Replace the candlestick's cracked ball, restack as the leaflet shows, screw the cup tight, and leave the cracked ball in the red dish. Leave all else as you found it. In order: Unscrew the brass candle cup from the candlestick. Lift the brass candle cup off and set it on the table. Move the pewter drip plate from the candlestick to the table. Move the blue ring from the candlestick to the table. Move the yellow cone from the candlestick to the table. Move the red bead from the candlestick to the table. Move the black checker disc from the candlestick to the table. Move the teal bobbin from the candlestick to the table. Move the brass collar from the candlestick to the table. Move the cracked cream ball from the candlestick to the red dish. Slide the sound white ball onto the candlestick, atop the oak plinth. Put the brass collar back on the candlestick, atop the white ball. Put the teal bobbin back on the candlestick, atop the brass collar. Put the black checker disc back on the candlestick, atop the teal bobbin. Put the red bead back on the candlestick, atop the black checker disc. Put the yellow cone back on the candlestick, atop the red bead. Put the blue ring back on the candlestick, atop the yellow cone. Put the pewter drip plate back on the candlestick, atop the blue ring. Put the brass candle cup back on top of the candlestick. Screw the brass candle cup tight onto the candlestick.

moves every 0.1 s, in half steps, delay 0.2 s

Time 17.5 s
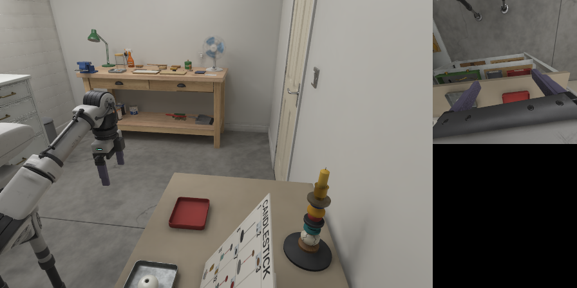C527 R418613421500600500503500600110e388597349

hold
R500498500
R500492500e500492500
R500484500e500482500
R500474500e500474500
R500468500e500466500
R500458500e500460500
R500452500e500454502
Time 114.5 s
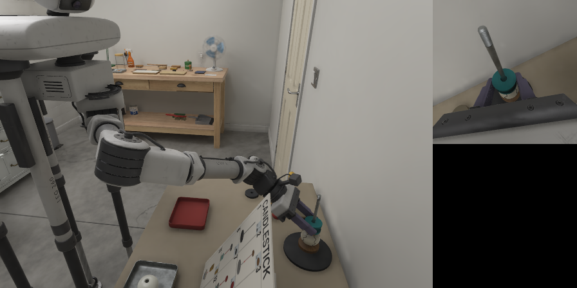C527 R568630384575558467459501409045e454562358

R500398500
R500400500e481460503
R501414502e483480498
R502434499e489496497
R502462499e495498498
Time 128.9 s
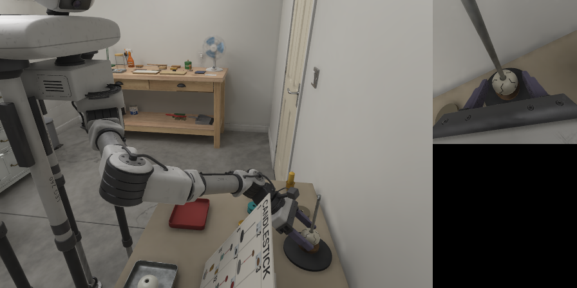C527 R569641384575558467459501409072e455574357

R500500500500500500460
R500500500500500500490
R500500500500500500490
R500500500500500500490
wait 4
R500474500
R500446500
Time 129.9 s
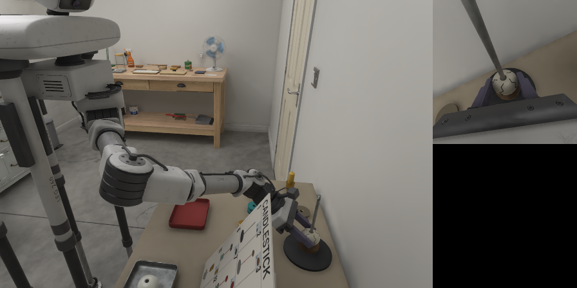C527 R569641384575558467459501409050e455573357

R500416500
R500402500
R500394500e487422505
R500392500
R500392500
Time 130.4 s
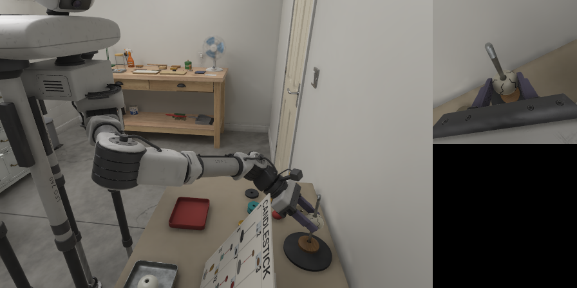C527 R568624384574558467459501409050e453564357

R500396500
R501410502
R500430500e488488499
R501460497e495510494
hold
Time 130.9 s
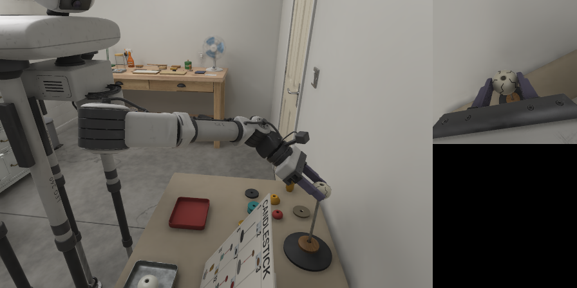C527 R568599384574558467459500409050e449546359

hold
hold
hold
R490496512500494500500
R482494525500486500500
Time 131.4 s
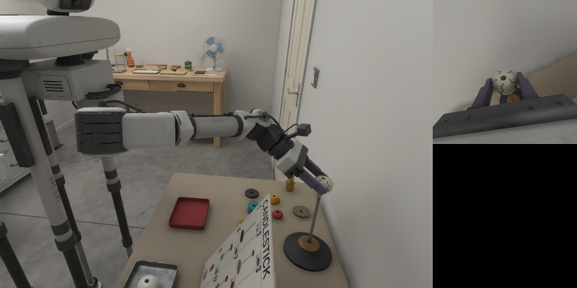C527 R569596384574558467459500409050e448548358

R468490537500476500500
R461488546500468500500
R456486550500466500500
R455486553500464500500
R455488553500464500500e449518480
